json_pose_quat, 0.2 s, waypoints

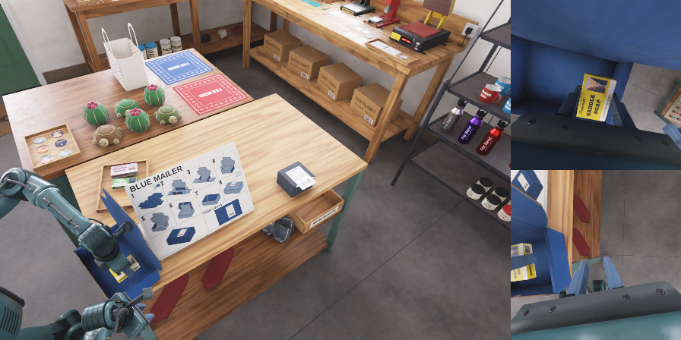R 388 -266 113, 41 11 -91, 5 -99 -11, 28. L 422 -98 105, 15 0 -99, 0 -100 0, 50. Base. Camera 339 -695 1054, 52 46 -72, 69 -72 4
{"right": {"position": [0.388, -0.266, 0.113], "rotation": [0.056, -0.976, -0.011, -0.209], "gripper": 0.028}, "left": {"position": [0.422, -0.098, 0.105], "rotation": [0.001, 0.997, 0.000, 0.075], "gripper": 0.050}, "base": [0.000, 0.000, 0.000]}

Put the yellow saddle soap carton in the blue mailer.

{"left": {"position": [0.425, -0.098, 0.067], "gripper": 0.047}}
